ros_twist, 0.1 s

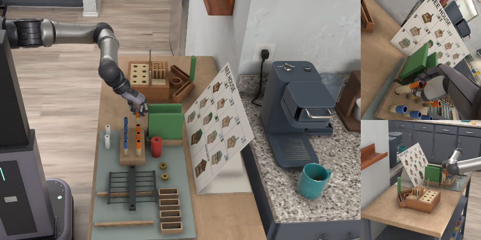R -157 -526 953, 0 0 -100, -37 -93 0, 11, tips 13 27 104, 20 51 105, 6 50 106, -8 34 51. Base. Camera -1289 -403 1897, 74 -19 -65, -19 -98 6

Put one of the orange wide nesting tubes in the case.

twist: {linear: {x: 0.000, y: 0.000, z: 0.000}, angular: {x: 0.00, y: 0.00, z: 0.00}}
gripper: {position: 0.000}
thumb: {thumb_x: 0.000, thumb_y: 0.000, thumb_z: 0.000}
index: {index_x: 0.000, index_y: 0.000, index_z: 0.000}
middle: {middle_x: 0.000, middle_y: 0.000, middle_z: 0.000}
ring: {ring_x: 0.000, ring_y: 0.000, ring_z: -0.020}
cmd_vel: {linear: {x: 0.000, y: 0.000}, angular: {z: 0.00}}
